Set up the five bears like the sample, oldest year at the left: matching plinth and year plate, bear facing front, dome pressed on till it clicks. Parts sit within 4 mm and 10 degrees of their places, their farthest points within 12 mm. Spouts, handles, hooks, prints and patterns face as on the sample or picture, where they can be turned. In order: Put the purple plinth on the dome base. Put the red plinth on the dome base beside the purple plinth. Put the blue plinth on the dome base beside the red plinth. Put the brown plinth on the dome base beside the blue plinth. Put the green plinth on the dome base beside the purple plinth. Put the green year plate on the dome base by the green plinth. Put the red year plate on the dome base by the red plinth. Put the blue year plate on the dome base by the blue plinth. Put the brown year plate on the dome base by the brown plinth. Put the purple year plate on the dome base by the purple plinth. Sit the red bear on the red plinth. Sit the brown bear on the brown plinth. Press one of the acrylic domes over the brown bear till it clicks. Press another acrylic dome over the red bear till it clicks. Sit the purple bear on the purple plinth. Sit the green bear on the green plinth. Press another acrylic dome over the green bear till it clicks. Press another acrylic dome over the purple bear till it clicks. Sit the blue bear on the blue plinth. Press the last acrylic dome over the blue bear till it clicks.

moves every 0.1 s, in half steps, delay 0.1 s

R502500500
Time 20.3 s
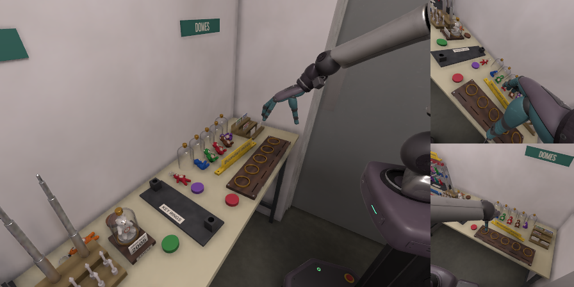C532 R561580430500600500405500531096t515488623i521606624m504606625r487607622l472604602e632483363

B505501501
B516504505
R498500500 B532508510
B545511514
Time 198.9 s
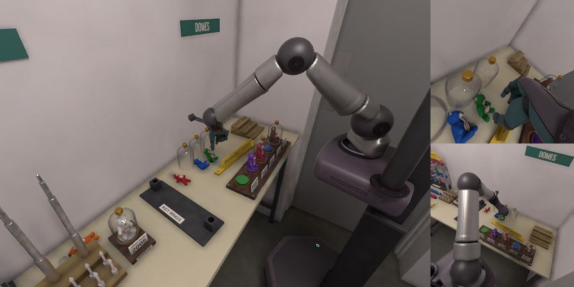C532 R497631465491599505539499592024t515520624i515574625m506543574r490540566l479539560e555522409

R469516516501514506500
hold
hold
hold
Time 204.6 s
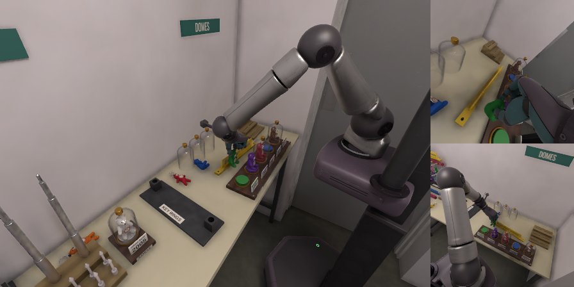C532 R519624439501599513554488583010t515528624i515564625m507543573r490540565l479539558e565512393

R539506429494500499500
R539512429494500499500
R534516436494500499500
R530520447
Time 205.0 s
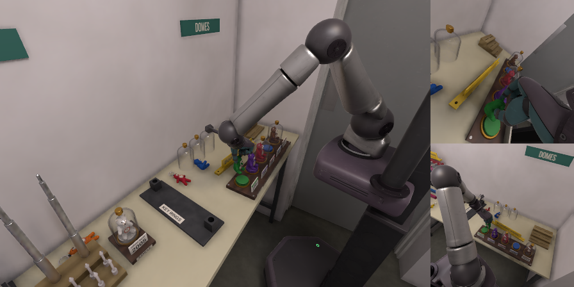C532 R525625428501599510554491584010t515528624i515564625m507543573r490540565l479539558e568509390

R521520463496500501500
R514520477
R508518490
R507516496
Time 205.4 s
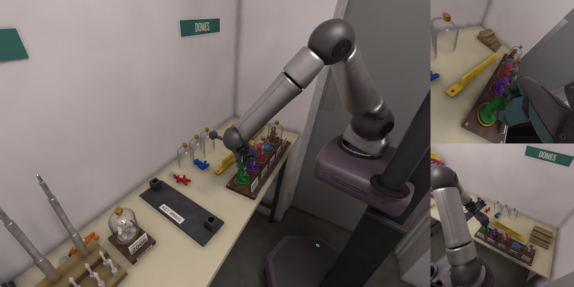C532 R528628422501600508554493584010t515528624i515564625m507543573r490540565l479539558e569509388

R506512501
R506508501
R504504501
hold
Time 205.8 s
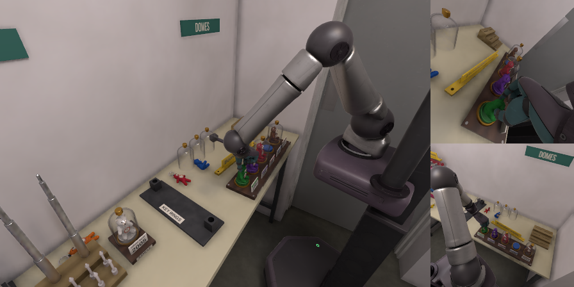C532 R528631422501600508554493584010t515528624i515564625m507543573r490540565l479539558e568510387

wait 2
Rt500501500i499500500
Rt500497500i500504500
R504496499t500492500i500509500m500500501r500500501l500500501
R504492499t500491500i500509500m500500502
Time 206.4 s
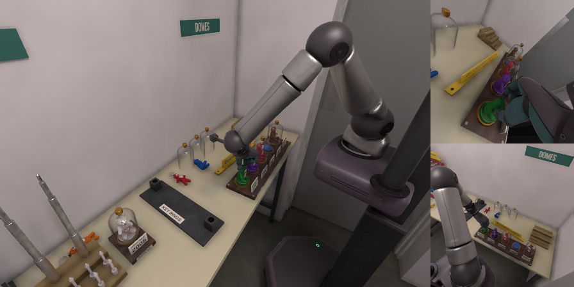C532 R528631422501600508554493584015t515526625i515568625m507543573r490540565l479539558e568510387

R504480499
R502466500t500497500r500500501
R502456502
R504454501
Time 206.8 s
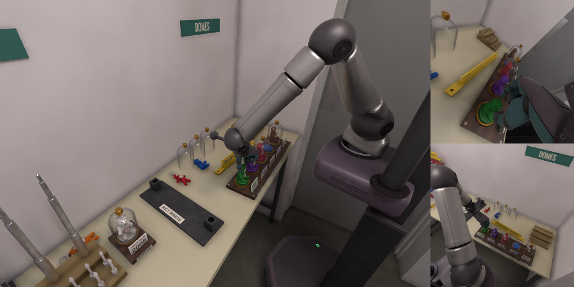C532 R528628422501600508554493584024t515519625i515574625m507543575r490540566l478539559e569509387

R504464501
hold
R502490500
hold
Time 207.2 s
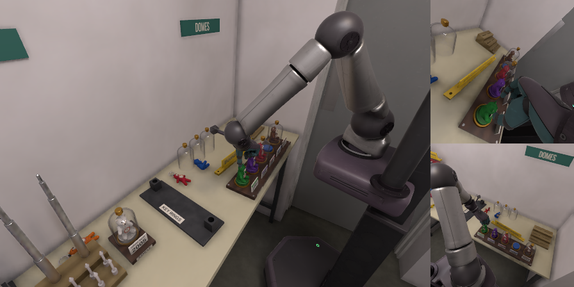C532 R529622422501600508554493584024t515519625i515574625m507543575r490540566l479539559e572506388

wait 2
Rt500499500i500502501
Rt500493501i501510502m499501511
Rt500482501i504521501m498512532
Rt500474499i506523499m499542547
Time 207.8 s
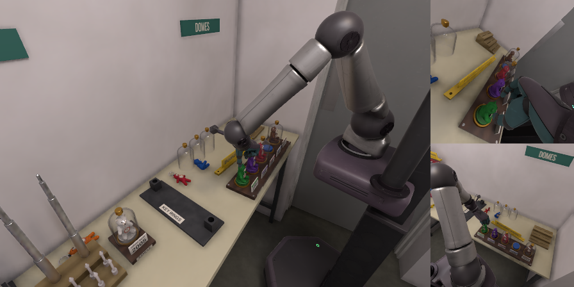C532 R528622422501600508554493584027t515518625i515577626m506543577r490540566l479539559e572506388

Rt500476497i506521497m500559537
Ri505512497m502546517
Ri503506499m502527503
Rm501510500
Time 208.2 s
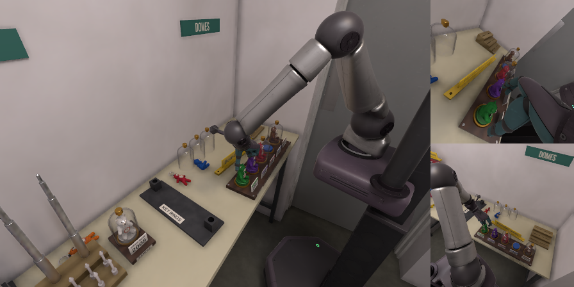C532 R528622422501600508554493584094t515490623i522604625m506596625r490540566l479539559e572506388

Rt500499500
hold
hold
hold
R491492506500496500500t500511502i500495501m500494500
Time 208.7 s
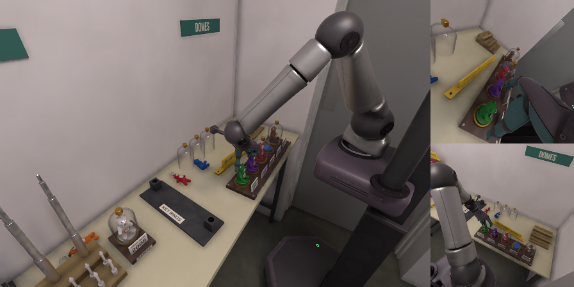C532 R528622422501600508554493584096t515488623i524606624m507606625r490540566l479539559e572506388

R474484515500490502500t500517502i500488501m500488500
R447478529499478504500t500516501i500488500m500488500
R421476544499468506500t500511500m500488500
R401478554499458506500t500511500i500492499m500488500
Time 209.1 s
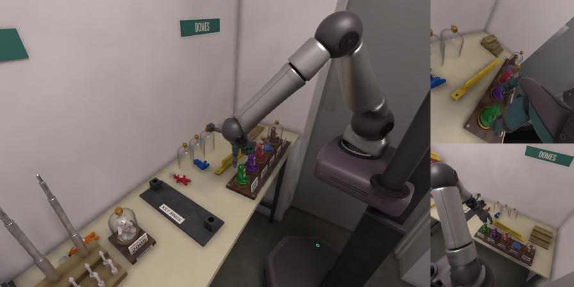C532 R523620425499600508548494587074t515504625i523592626m506594625r490540566l479539559e572506389

R388480563499454506500t500514500i500488500m500488500
R382482564499452506500t500514500i500487500m500488500
R381484567498450509500t500510500i500488500m500488500
R379486567498450509500t500507500i500488500m500488500e469522549
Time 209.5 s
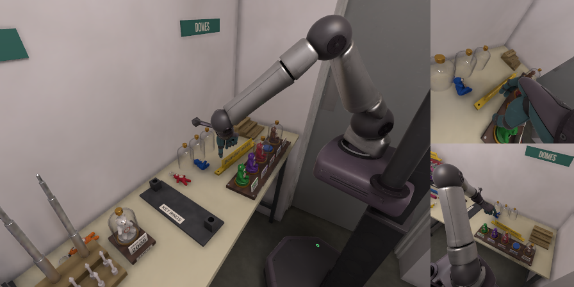C532 R505617434495600506526496596045t515519625i523580625m506579625r490540566l479539559e569507393

R379488567498450509500t500502500i500495500m500495500
R379490567498450509500t500502500i500495500m500496500
R379492567495450507500t500502499i500499500
R382494564495452507500t501508498i500496499m500495498r500500498l500500499
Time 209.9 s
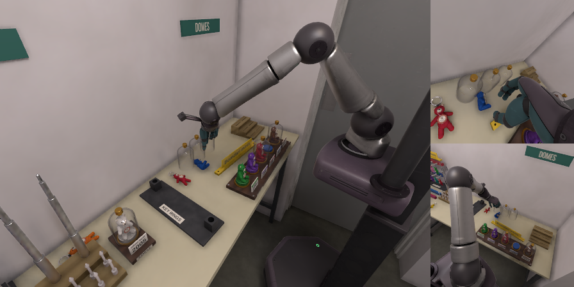C532 R485616445490599502499498600032t515523625i523571625m506571625r490540566l479539559e564511401

R392498560495454507500t500503499i500499500m500498499r500501500l501500500
R414502548497464507500t501507499i500497500m500497499r500500498l501500499
R440504536497474505500t500496501i500500501m500502501r500500501l500500501
R465504521499484504500
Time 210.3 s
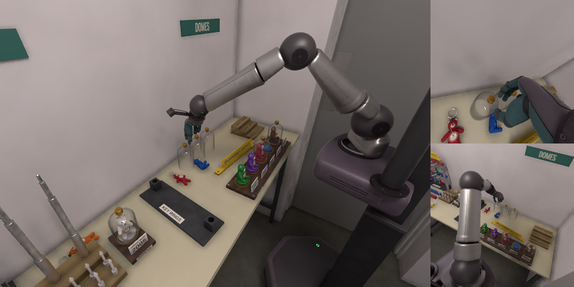C532 R468616454488599497476500597023t516530623i523568625m506567624r490540565l479539559e559518411

Rm500502501l500500501
hold
hold
hold
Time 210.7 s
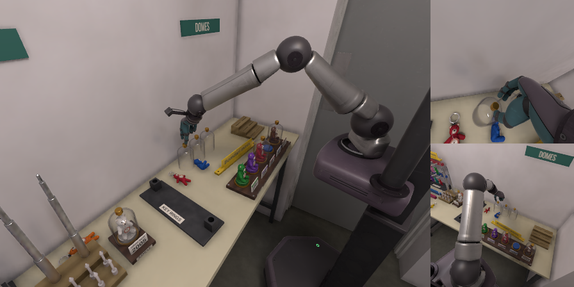C532 R465617455487599496471500596029t515525624i523569626m506569625r490540566l479539560e557520414

hold
R502508500
R500518498
R500526498
R500528498
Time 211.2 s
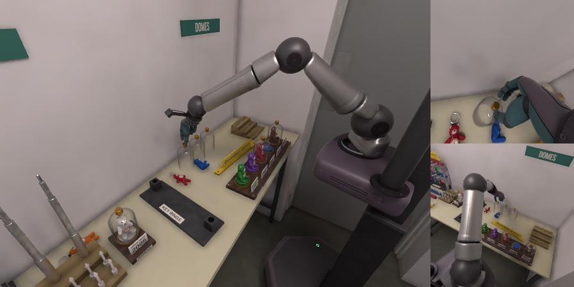C532 R465618455487599496471500596029t515525624i523569626m506569625r490540566l479539560e557521414

R500528498
R500524498
R500516498
hold
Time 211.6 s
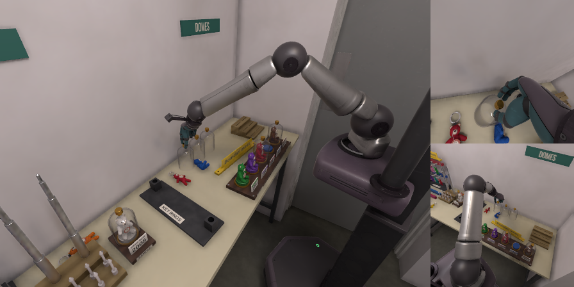C532 R464623455487599496471500596029t515525624i523569626m506569625r490540566l479539560e555524414

hold
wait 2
Rt500505500i500494500m500495500
hold
Rt500505500i500494500m500495500
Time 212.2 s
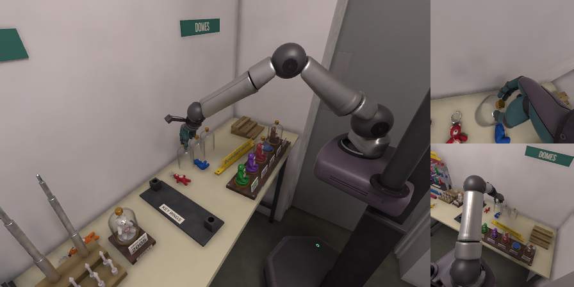C532 R464624455487599496471500596025t515527624i523566626m506567625r490540566l479539560e555524414

Rt500504500i500494500m500495500
Rt500504500i500494500m500495500
Rt500499500i500493500m500495500
Rt500502499i500497499m500499499
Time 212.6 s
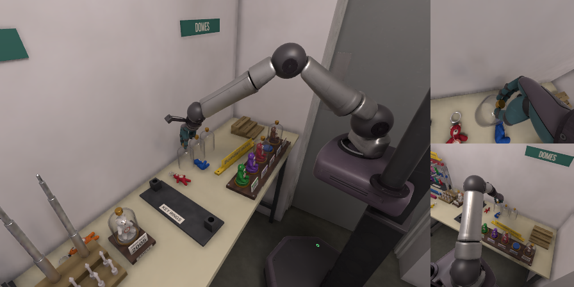C532 R464624455487599496471500596017t515530625i524561626m506562626r490540566l479539560e555524414

Rt500506499m500499499r500500498l500500498
R504490499r500500497
R508472498t500507499i499497499m500498500l500500497
R522446489500498500500r500500497
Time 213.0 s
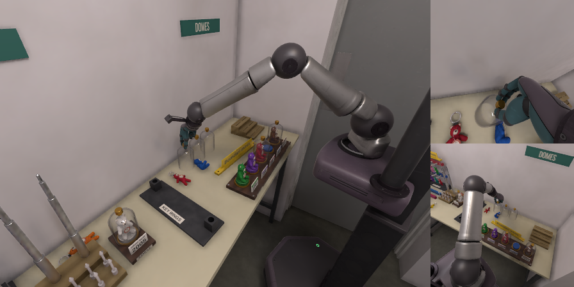C532 R464624455487599496471500596016t515530625i524560626m507561625r490540564l479539558e555524414

R546422473500494500500
R573410455500492500500t501505499m500497499r500501498l500501498e572406482
R597416442500488500500
R613430433500486500500
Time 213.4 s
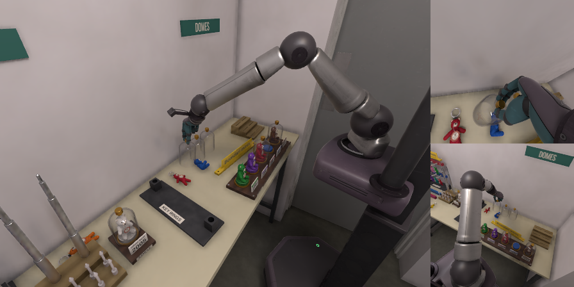C532 R469614452487599496469500595015t515530625i524560626m507561626r490540562l478539556e561515412

R622444427500484500500
R626456424500484500500
R628468424500486498500
R615480432498488498500
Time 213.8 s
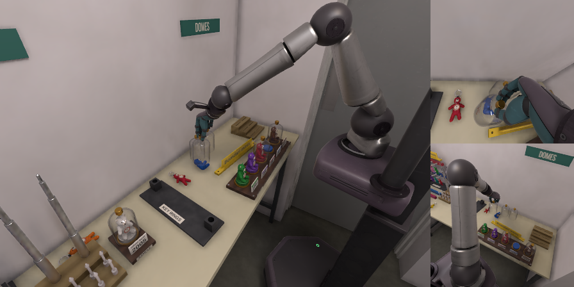C532 R487604441487599495461499592015t515530625i524560626m507561626r490541561l478540555e577499406

R593492447498490498500
R564498465500492500500
hold
R516500491500498500500
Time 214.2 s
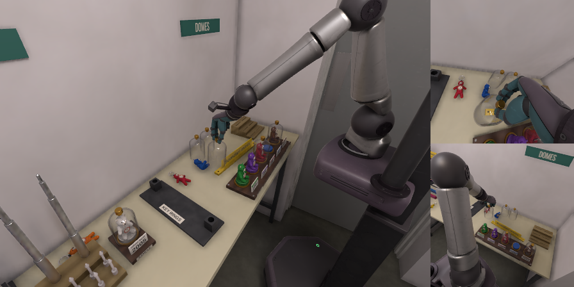C532 R503602431487599494456500590015t515530625i524560626m507561626r490541561l478540555e590492402

hold
hold
hold
R506480499
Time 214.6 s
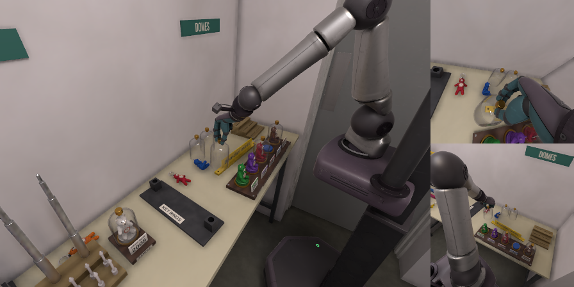C532 R505602430487599494455500589015t515530625i524560626m507561626r490541561l478540555e591491401

R512462498
R531444492500500498500t502506499
R554440483
R575454475501500496500
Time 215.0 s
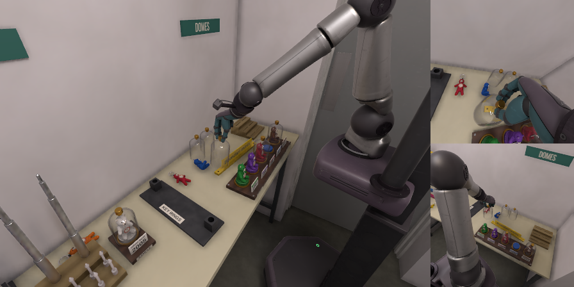C532 R506598430487599494455500589015t515530625i524560626m507561626r490541561l478540555e595489402

R588474470
R596498469501500496500
R594518471501500496500
R577544477
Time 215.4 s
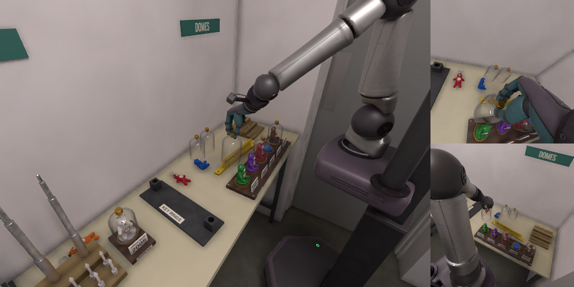C532 R518593425489599494455500589015t516530625i524560626m507561626r490541561l478540555e607485402

R556570483
R533592489
R517602495500500498500
R508594498
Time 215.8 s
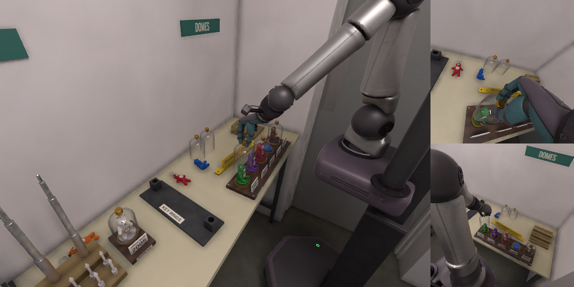C532 R528602422491599495455501589015t516530625i524560626m507561626r490541561l478540555e608485401

R504578501
R504558501
R504542501
R504534501t500506498
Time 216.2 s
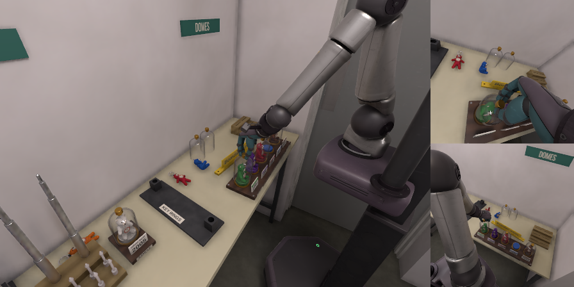C532 R529616422491599494455501589015t516530625i524560626m507561626r490541561l478540555e596490397

R504532499
R502534500
R504534501
R504532499
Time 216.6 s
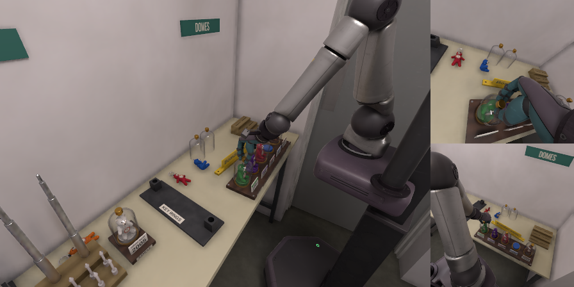C532 R529620422491599495455501589015t516529625i524559626m507560624r490541561l478540555e591492394

hold
hold
hold
R506520499
R506512499
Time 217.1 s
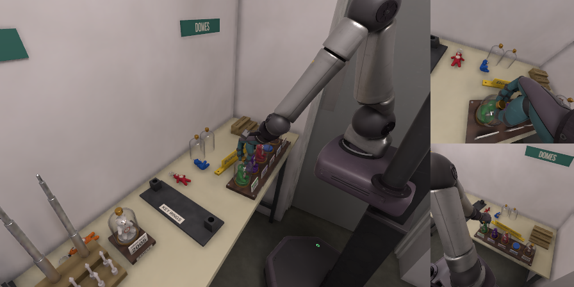C532 R529621422490599495455500589016t516528625i524558625m507559623r490541561l478540555e590492394

R506502499
R506492499
R506484499
R504480499
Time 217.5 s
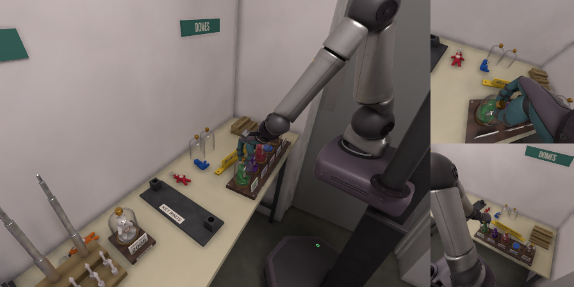C532 R529620422491599495455501589016t516529625i524559626m507560625r490541561l478540555e591492395

R504480501t499506499i499495499m499497499
hold
hold
hold
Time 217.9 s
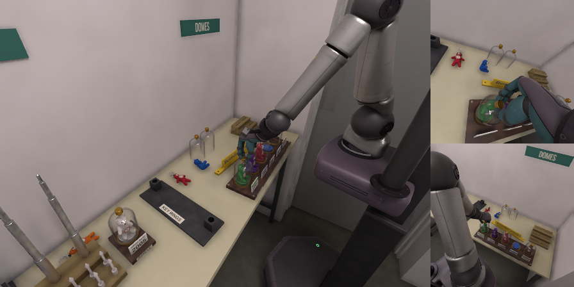C532 R529618422491599494455501589015t516530625i524560626m506560625r490541561l478540555e593491396

hold
Rt500503499i500498499m500499499
Rt500501500i500501500m500501500
Rt500498500i500502500m500503500
Rt500496500i499504500m500505500
Rt500492499i500512499m500508500r500500501l500500501
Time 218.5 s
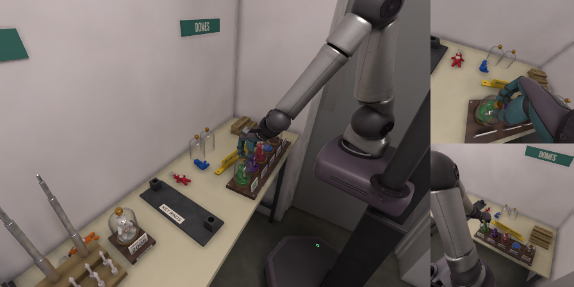C532 R529618422491599494455501589018t516528625i524561626m506561625r490541561l478540555e594490396

R502500500t500495499i500509499m500507500r500500502l500500502
Rt500499499r500499503
Rt499501500i500501500r500499503l500500502
R502490500i500499500r500500502
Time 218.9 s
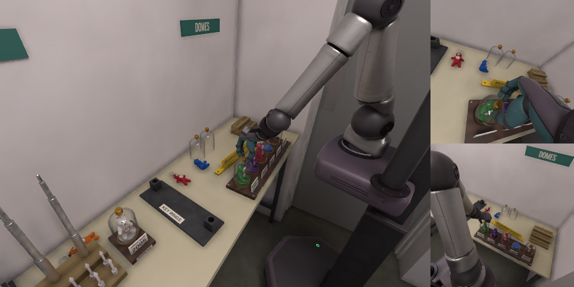C532 R529618422491599494455501589031t516523624i524570625m506569625r490540563l478540557e594490396

R502470500r500500502l500500502
R485458517500498502500t500501500
R458458545500496502500l501499502
R429470575500492502500l501499501
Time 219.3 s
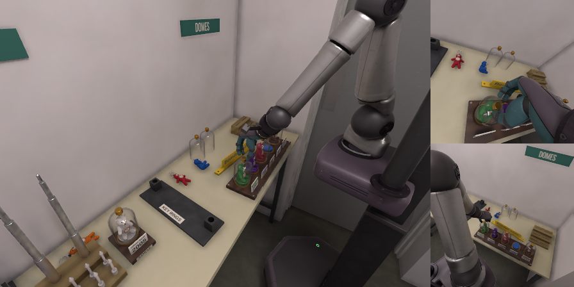C532 R529615422491599494455501589031t515524624i524570625m506569625r490540565l478540559e596489397

R409482596498490502500
R400492604498490502500
R399498608498490502500
R399502608501490504500
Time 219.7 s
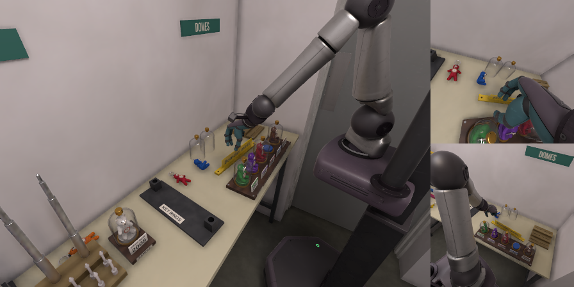C532 R516611435491599493451501587030t515524624i524570625m506569625r490540566l479539560e591491403

R397504608501490504500
R397506606501490504500e440548589
R399508606499490504500
R401510605499490504500
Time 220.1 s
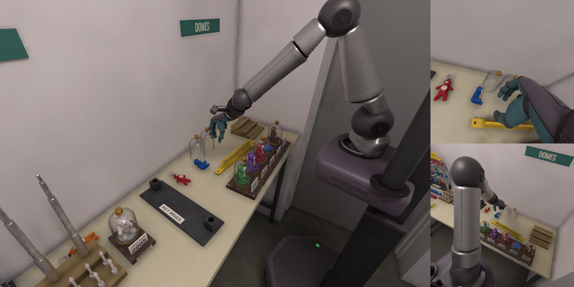C532 R499612452490599493446501584030t515524624i524570625m506569625r490540566l479539560e581497414

R402512603499490504500
R412514591501492504500
R433516573500494502500
R456512547500496502500
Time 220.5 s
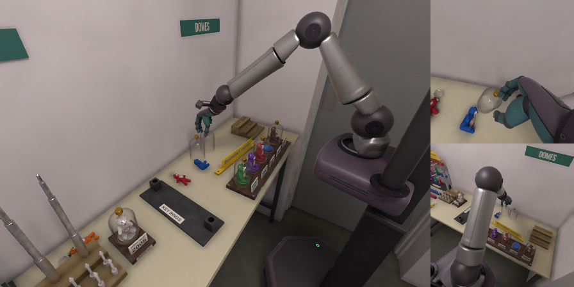C532 R483614468489599492441501581030t515524624i524570625m506569625r490540566l479539560e573507431

R478508525
R492502510500498502500
hold
hold
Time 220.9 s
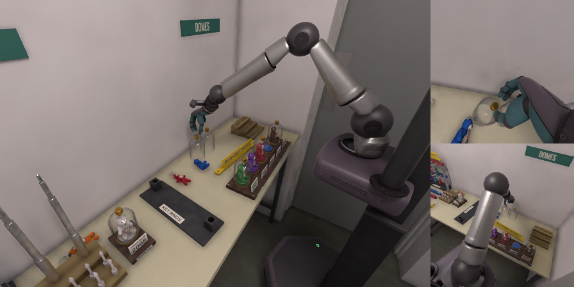C532 R477616474489599491440500580030t515524624i524570625m506569625r490540566l479539560e570513436

hold
R504510499
R504522497
R502532498
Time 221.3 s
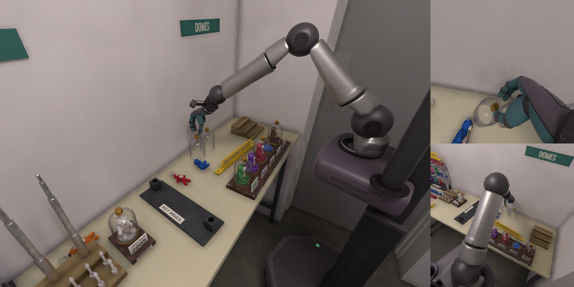C532 R477617474489599492440500580030t515524624i524570625m506569625r490540566l479539560e570513436

R500534498
R500530498
R500526498
hold
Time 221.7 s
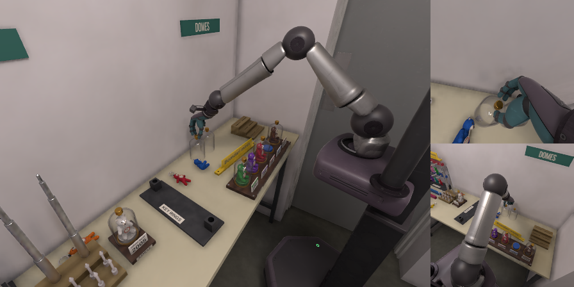C532 R476622474489599491440500580030t515524624i524570625m506569625r490540566l479539560e567516435

R502508500
hold
hold
Rt500504500i500495500m500496500
hold
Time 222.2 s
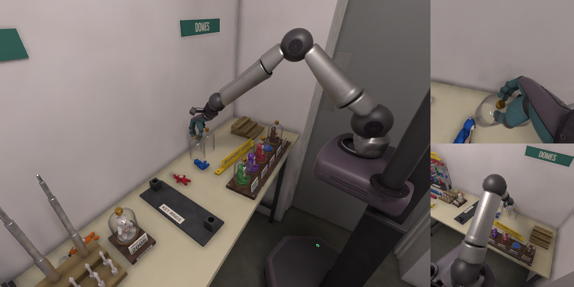C532 R476624474489599492440500580030t515524624i524569625m506569625r490540566l479539560e566517435

Rt500504500i500495500m500496500
Rt500504500i500495500m500495500
Rt500504500i500495500
Rt500504500i500495500m500495500
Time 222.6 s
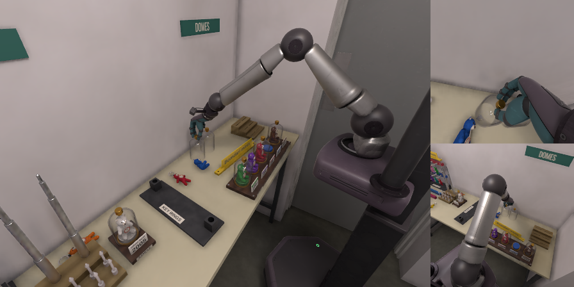C532 R476624474489599492440500580019t515529624i524563626m506563625r490540566l479539560e566517435

Rt500499500i500494500m500495500
Rt500502500i500498500m500499500
R504496499t500506499i499498499m500499499r500500498l500500498
R505482497r500500497
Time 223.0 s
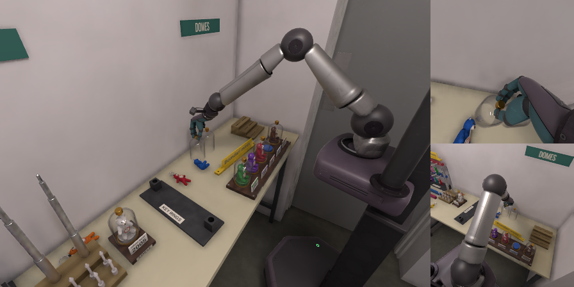C532 R476624474489599492440500580016t515528625i524559626m506561626r490540566l479539560e566517435

R507460495500498500500t500508498i499497499m500498499l500500497
R519428484500490500500t501506498m500497499r500500498
R536406468500480500500e573438516
R559402447500468502500r499501498l500501498e595426518
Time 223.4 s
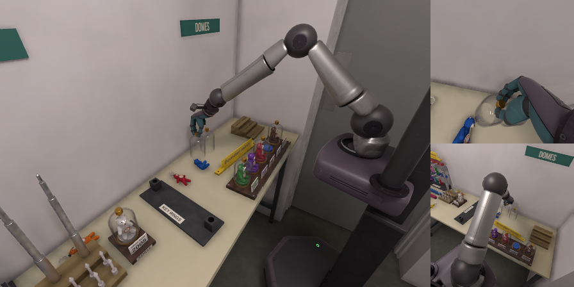C532 R478617472489599491438500578015t515531624i524560626m506562625r491540563l479539557e569514435

R576414432500458500500e607426517
R586434420500452500500e607434517
R589450415500448500500
R591466413500448500500
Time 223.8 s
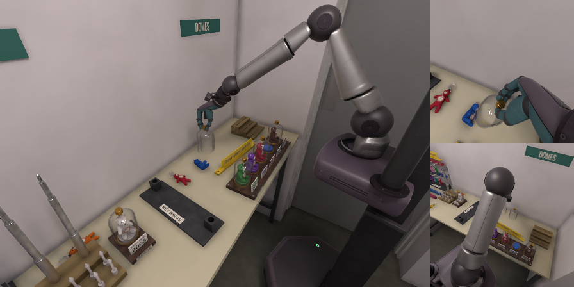C532 R489604462491599489422500563015t515530624i524560626m506561625r490541561l478540555e584502437

R591478415500446500500
R589488415498448500500
R586496420498450500500
R570502433498460500500
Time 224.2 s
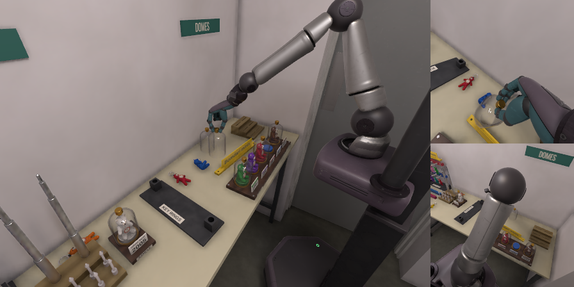C532 R503601448494599488408500538015t515530624i524560626m506561625r490541561l478540555e600495441

R553508451500470500500
R531508471498482500500
hold
R507502495
